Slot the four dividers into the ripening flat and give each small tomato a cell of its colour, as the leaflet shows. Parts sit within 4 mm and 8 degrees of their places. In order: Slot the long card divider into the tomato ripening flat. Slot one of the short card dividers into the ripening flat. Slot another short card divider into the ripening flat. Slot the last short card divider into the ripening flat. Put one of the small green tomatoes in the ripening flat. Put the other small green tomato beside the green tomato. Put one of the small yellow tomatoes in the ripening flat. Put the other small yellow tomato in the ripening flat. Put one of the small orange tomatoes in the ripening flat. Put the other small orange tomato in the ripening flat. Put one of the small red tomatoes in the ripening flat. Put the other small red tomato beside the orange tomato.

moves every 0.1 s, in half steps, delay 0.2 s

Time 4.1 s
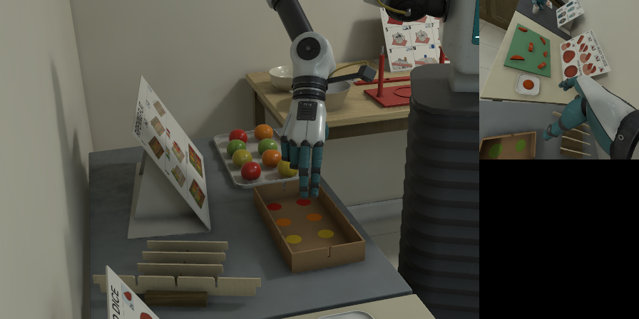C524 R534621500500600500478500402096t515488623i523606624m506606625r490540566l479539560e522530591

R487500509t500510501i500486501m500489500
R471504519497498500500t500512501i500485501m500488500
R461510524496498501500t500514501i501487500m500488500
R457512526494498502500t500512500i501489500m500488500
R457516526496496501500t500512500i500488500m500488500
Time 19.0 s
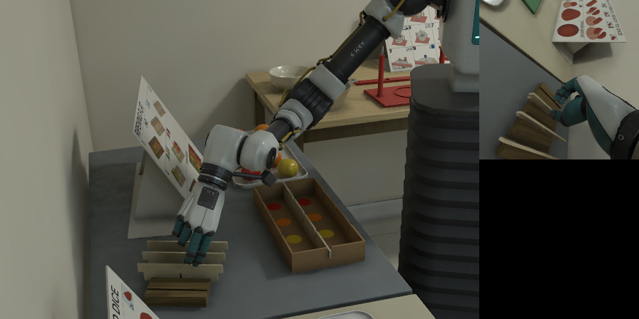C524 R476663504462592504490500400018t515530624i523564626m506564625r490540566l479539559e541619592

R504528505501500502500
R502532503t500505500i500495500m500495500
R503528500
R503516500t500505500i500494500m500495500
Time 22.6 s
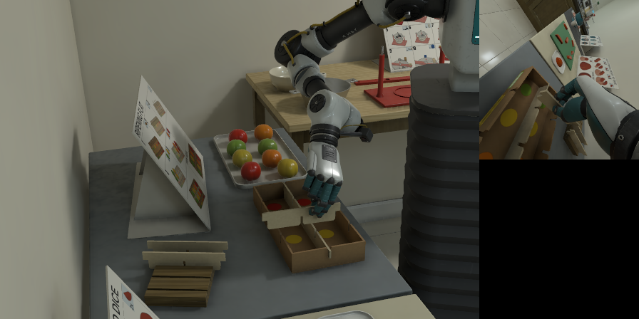C524 R543658538463592485521492403000t515539624i524553626m506554625r490542556l478542551e544605646

R514500502
R505500496
hold
Rt502511497i498493497m500495498r500501500
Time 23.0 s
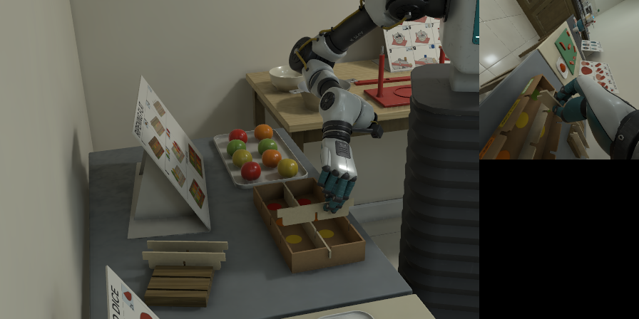C524 R547658540463592484523492403000t515539624i524553626m506554625r490542556l478542551e549608649

hold
hold
R504506495
R504514492
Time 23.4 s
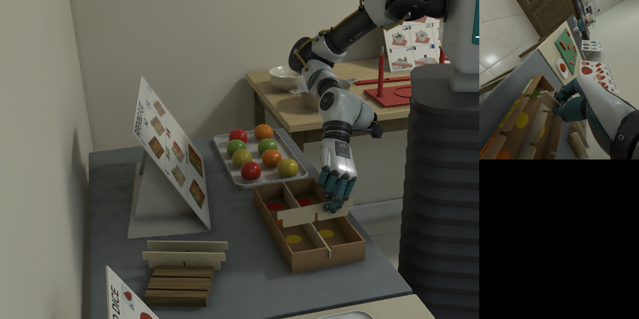C524 R547659540464592484522492403000t515539625i524553625m506554625r490543556l478542551e549608649

R504522492500502500500
R504526495
R502528496
R502530496
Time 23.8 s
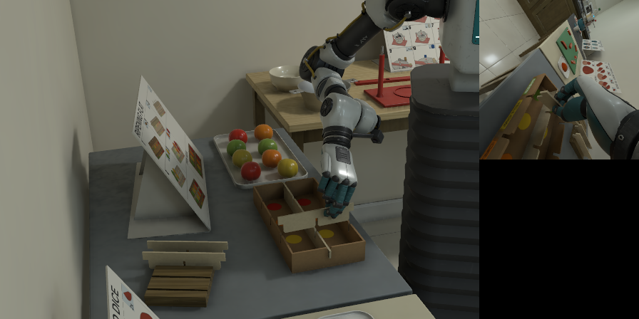C524 R547663539463592484522492403000t515539625i524553625m506554625r490543556l478542551e559616649

R502530496
R503528498
R502526499
R503522498
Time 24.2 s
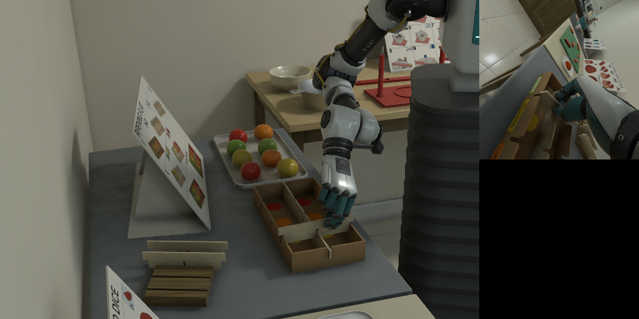C524 R547669539463592484522492403000t515539625i524553625m506554625r490543556l478542551e566621648

R502520499
R502514496
R500508497
hold
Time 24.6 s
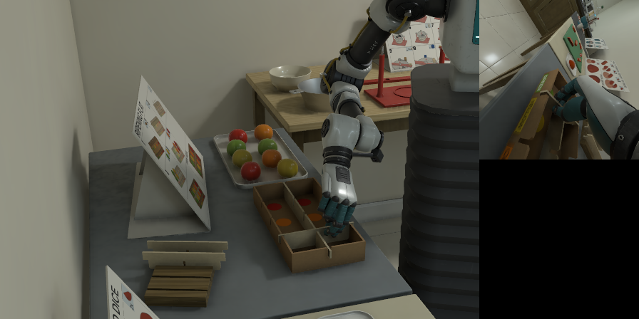C524 R547674539463592484522492403000t515539625i524553625m506554625r490543556l478542551e570624647

R502500499
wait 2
Rt501506498i499497499m500498499
Rt501500500i500499500m500499500
Rt500498500i500502500m500502500
Rt500496500i500504500m500504500
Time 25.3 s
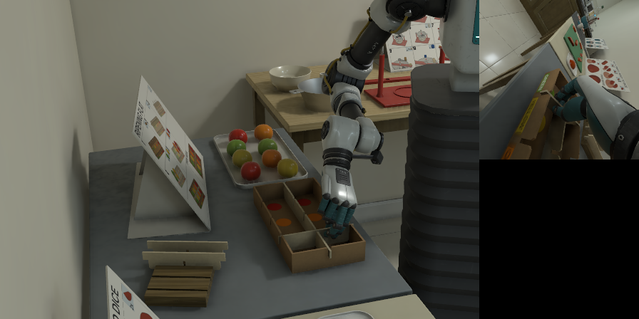C524 R547674539463592484522492403000t515539625i524553626m506554625r490543556l478542551e570624647

Rt500492500i501510500m500509500r500499502l500499501
Ri500509500m500507500r500500504l501497503
Rt500496500i500505500r500499504l501498505
Rr500497504
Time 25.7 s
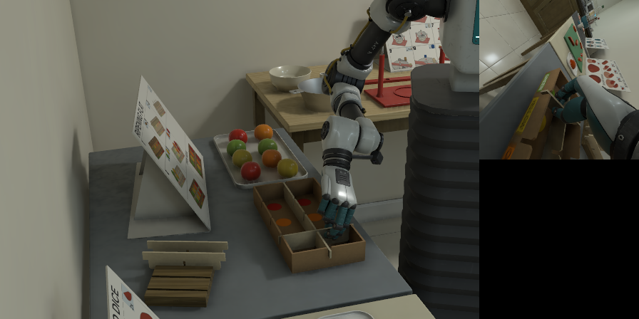C524 R547674539463592484522492403013t515533625i524560626m506561625r490542557l478541551e570624647

Rr500498504l500500502
Rr500498504l500500502
Rr500500502
Rr500500502l501500502
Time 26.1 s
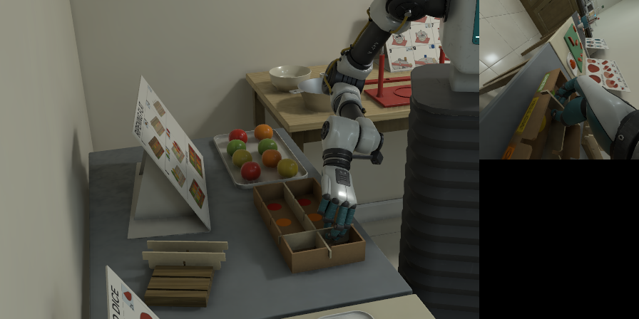C524 R547674539463592484522492403018t515530625i524563626m506563625r490540563l478539556e570624647

R500496497
R500492497r500500502l500500502
R503484498l500500502
R503474498
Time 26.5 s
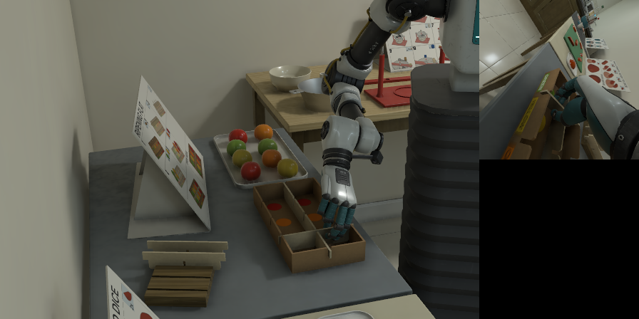C524 R547674539464592484522492403018t515530625i524563626m506563625r490540565l479539558e569624647

R502464499
R500456497
R502458496
R502468496
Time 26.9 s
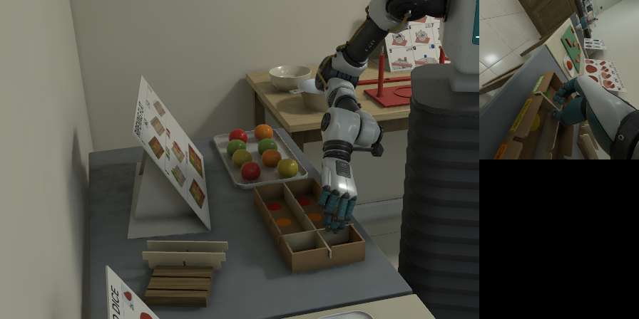C524 R547667539463592484522492403018t515530625i524563626m506563625r490540566l479539560e563620649

R503482498
R503490498
hold
hold
